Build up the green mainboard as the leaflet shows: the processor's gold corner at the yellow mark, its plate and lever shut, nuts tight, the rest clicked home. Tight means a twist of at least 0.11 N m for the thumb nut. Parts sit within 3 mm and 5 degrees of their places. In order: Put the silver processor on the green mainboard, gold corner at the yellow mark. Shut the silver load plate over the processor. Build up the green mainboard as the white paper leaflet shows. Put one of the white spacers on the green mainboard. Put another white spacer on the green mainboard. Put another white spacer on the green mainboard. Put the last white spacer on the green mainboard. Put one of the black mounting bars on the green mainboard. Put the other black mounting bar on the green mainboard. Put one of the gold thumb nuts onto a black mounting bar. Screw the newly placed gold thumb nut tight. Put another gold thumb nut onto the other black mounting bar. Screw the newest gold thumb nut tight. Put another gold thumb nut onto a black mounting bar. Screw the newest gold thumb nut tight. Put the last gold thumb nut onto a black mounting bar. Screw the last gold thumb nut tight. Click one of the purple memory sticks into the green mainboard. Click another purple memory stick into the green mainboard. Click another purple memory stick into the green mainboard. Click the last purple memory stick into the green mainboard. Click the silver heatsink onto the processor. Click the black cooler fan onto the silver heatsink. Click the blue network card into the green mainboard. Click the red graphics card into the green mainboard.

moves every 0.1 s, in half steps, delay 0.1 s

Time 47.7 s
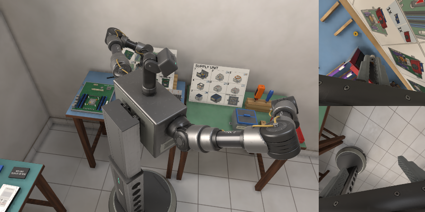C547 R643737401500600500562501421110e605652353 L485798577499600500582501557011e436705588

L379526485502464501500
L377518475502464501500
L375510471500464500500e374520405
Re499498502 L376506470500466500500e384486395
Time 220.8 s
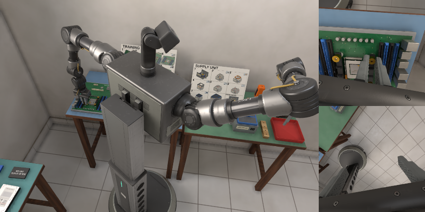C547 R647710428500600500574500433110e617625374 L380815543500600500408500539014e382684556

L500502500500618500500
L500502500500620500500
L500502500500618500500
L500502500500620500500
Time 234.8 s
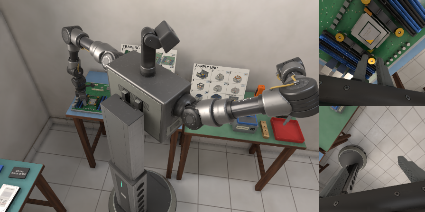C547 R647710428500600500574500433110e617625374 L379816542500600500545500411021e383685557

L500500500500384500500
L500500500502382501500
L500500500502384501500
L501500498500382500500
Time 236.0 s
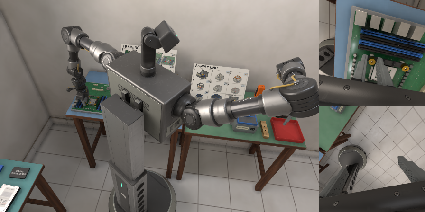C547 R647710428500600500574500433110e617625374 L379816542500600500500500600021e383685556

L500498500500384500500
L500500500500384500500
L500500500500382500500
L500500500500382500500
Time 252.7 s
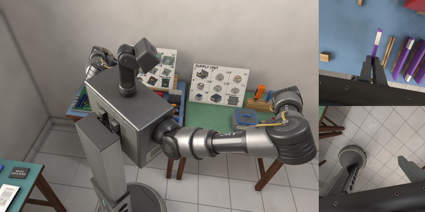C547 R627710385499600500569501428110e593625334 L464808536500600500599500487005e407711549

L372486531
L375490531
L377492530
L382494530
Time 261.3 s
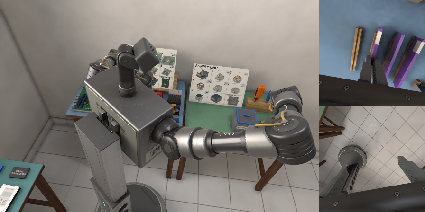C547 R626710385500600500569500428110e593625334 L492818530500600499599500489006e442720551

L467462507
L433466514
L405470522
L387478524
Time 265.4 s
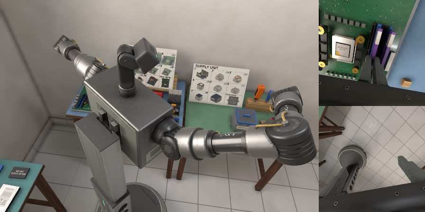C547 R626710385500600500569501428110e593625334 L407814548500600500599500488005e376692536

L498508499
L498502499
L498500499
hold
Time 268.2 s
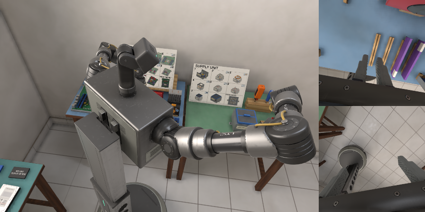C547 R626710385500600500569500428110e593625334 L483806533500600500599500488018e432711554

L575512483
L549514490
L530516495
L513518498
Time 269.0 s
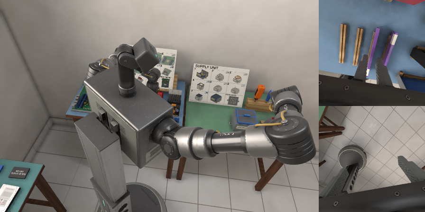C547 R626710385500600500569500428110e593625334 L502811529500600500599500487018e451717551

L500500500
hold
hold
L500510500
L500522500
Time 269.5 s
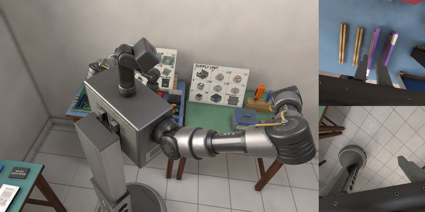C547 R626710385500600500569500428110e593625334 L502812529500600500599500487018e451718551

L498526499
L498522499
L501518498
L500512500
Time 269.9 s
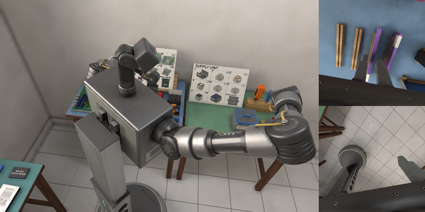C547 R626710385500600500569500428110e593625334 L502817528500600500599500487018e451720549

L500508500
hold
hold
L500500500500500500482
hold
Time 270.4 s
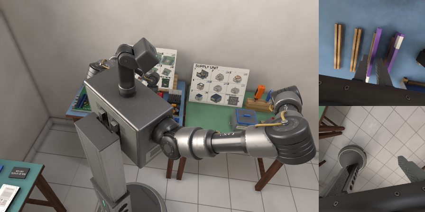C547 R626710385500600500569500428110e593625334 L502819528500600500599500487018e452722549

hold
hold
hold
hold
L500482500
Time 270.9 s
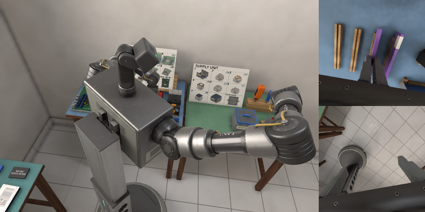C547 R626710385500600500569500428110e593625334 L502819528500600500599500487006e452722549

L497466501500498500500
L482458504500488500500
L462460507500474500500
L426464515500450500500e427472518
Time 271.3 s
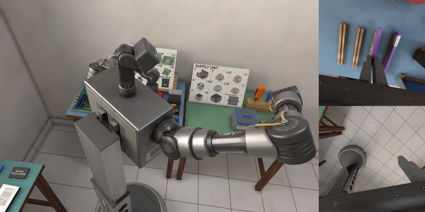C547 R626710385500600500569500428110e593625334 L501813529500600500600500491005e450718550

L394468520500428500500e397470515
L377474523498416499500e374470507
L371478524497412501500
L370482523499408502500
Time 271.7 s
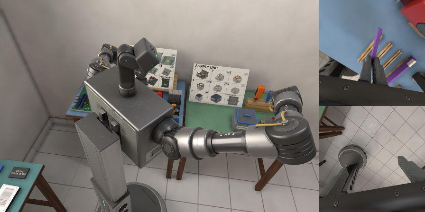C547 R626710385499600500569501428110e593625334 L480806533501600500592499540005e428712553

L371484524500408500500
L371486524500410500500
L369486525500408500500
L371490524500410500500
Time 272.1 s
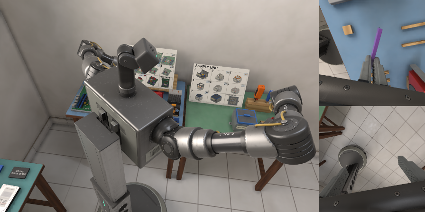C547 R626710385500600500569501428110e593625334 L451802538500600500545500589005e399703548

L369494525500410500500
L369496525500410500500
L369496525500408500500
L371498524500408500500
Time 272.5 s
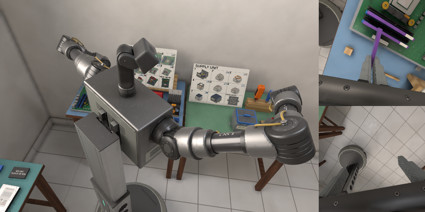C547 R626710385500600500569500428110e593625334 L423800543500600500477500597005e377690537

L371502524500410500500
L369508525500410500500e466464466
L374512523500414500500e476480473
L391516521500424500500e484490483
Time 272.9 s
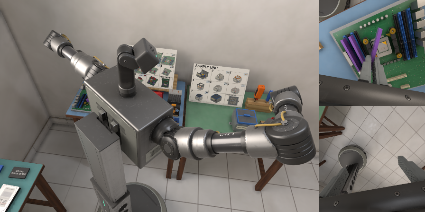C547 R626710385500600500569501428110e593625334 L394801549500600500420500560005e367680528

L411522518502438501500
L442524512502460501500
L468526505500478500500
L487522502500490500500
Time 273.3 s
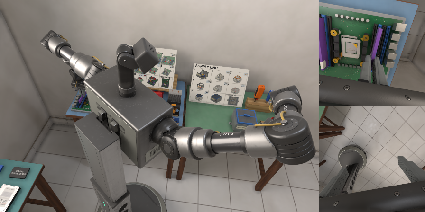C547 R626710385500600500569500428110e593625334 L375806552500600500402500517005e366680526

L498516499
L501512498
L501508498
L500502500
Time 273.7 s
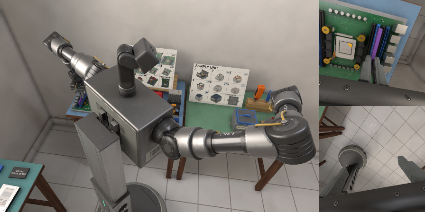C547 R626710385500600500569500428110e593625334 L373810553501600500401501513005e367682528

hold
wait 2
L500502500
L502504501
L502506501
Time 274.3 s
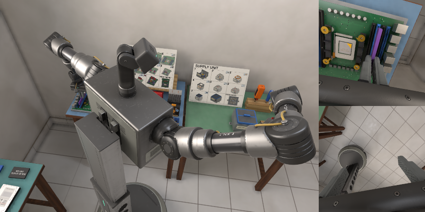C547 R626710385500600500569500428110e593625334 L373810553500600500401500513005e368683528

L500506500
L500506500
L502506501
L500508500
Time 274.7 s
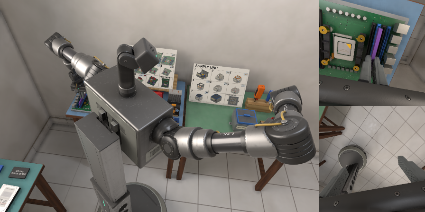C547 R626710385500600500569500428110e593625334 L373812553500600500401500513005e368684529

L502508501
L502510501
L502512501
L500514500
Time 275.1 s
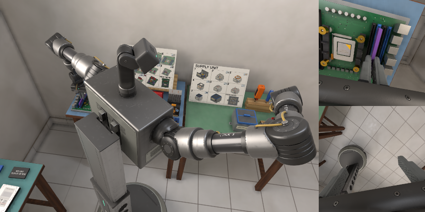C547 R626710385500600500569501428110e593625334 L373812553500600500401500513005e369685530

L500516500
L500518500
L500520500
hold
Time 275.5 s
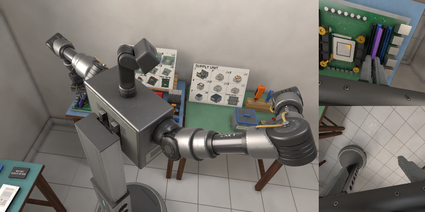C547 R627710385499600500569501428110e593625334 L373813553500600501401500513005e369685530

hold
L500506500
L502500501
hold
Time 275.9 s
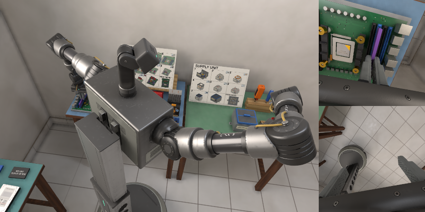C547 R626710385500600500569501428110e593625334 L373814553500600500401500513005e369685530

L500498500
hold
hold
L500498500499500502500
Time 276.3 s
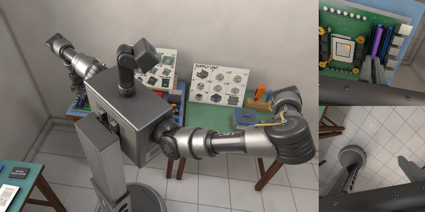C547 R626710385500600500569500428110e593625334 L373814553501600500401500513005e369685530

L500498500499500502510
L500498500498500499508
hold
L500498500
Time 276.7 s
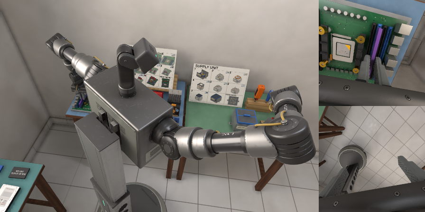C547 R626710385500600500569500428110e593625334 L373813553500600500401500513014e369685530

L500496500
L500484500
L504472500500502500500
L523468494500514500500
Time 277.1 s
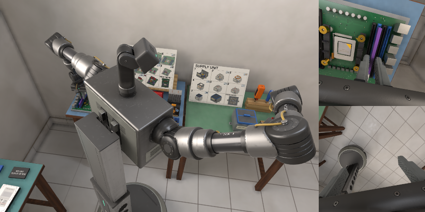C547 R626710385500600500569500428110e593625334 L373811553500600500401500513013e368684529

L547472489500530500505
L579478483500552500500
L605486481499568502500
L621490478499578502500
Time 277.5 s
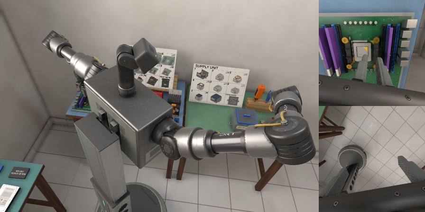C547 R626710385500600500569500428110e593625334 L386805550500600500409500541018e367680527

L625492478500580500500
L623494477500580500500
L624496476498580499500
L627496475498582499500
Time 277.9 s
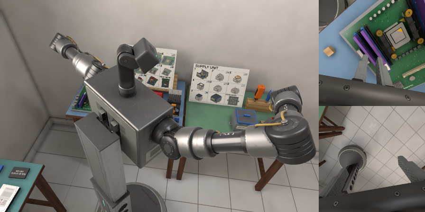C547 R626710385500600500569500428110e593625334 L414804546500600500449500586018e373686533

L623496477500580500500
L626498477500582500500e586550551
L626500477500580500500
L625500478500580500500
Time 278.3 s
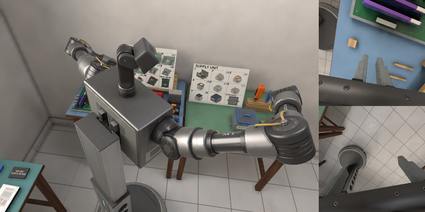C547 R626710385500600500569500428110e593625334 L441803541500600500509500600018e388698543

L624500476500580500500
L623502477500580500500
L626504477500582500500
L624504476500580500500e634522517
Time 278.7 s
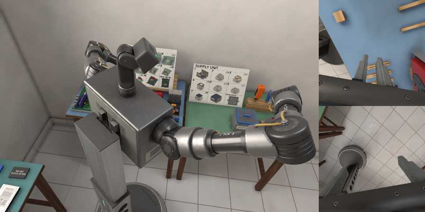C547 R626710385500600500569500428110e593625334 L468803536500600500566500575018e412707552

L624504476500580500500
L624504476500580500500
L615506475500576500500e629496492
L599508480500566500500e610488489
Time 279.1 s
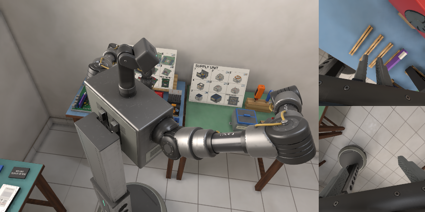C547 R626710385500600500569500428110e593625334 L496804530500600499597500525018e441712554

L579512488501552498500e584498484
L551516489501534498500e553506485
L531518494501520498500
L513518498501510498500
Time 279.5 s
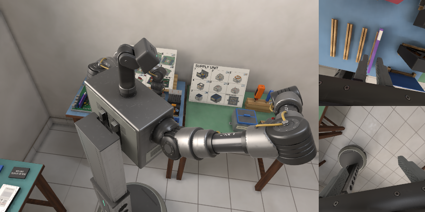C547 R627710385500600500569501428110e593625334 L511807527500600500599500490018e461711551

L503514499
L500510500
L500506500
hold
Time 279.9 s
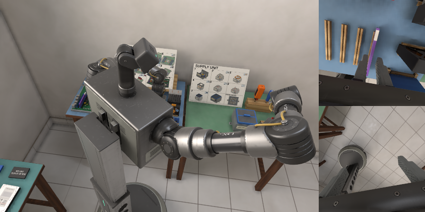C547 R626710385500600500569500428110e593625334 L512810527500600500599500487018e463713550

hold
hold
L498512499500498500500
L496522498500496500500
L498524499
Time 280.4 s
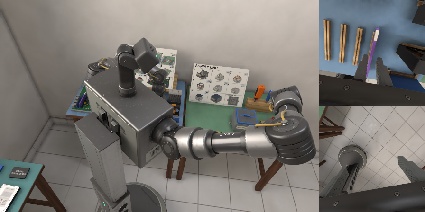C547 R626710385500600500569500428110e593625334 L512811527500600500599500488018e463714549

L500524500
L498520499
L500512500
L500506500
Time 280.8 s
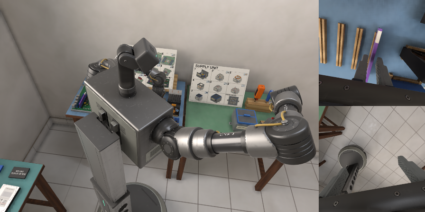C547 R626710385500600500569500428110e593625334 L512816527500600500599500489018e463717548

L500504500
hold
hold
L500500500500500500482
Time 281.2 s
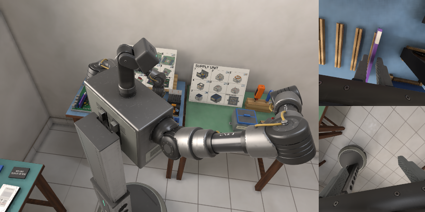C547 R626710385500600500569500428110e593625334 L512818527500600500599500489018e463718548

hold
hold
hold
hold
